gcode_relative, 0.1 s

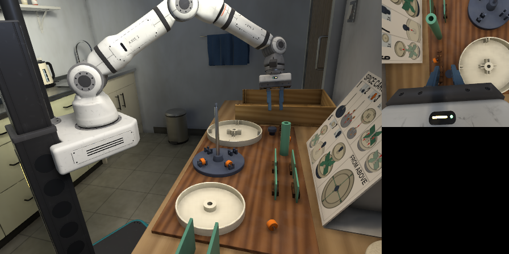R 566 -420 133, -30 -26 -92, -55 84 -5, 29. Base. Camera -226 -860 428, 60 71 -38, 74 -67 -8

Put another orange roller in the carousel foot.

G91 G1 X2.0 Y-11.5 Z-10.8 A-1.4 B2.1 C2.7 S28.5
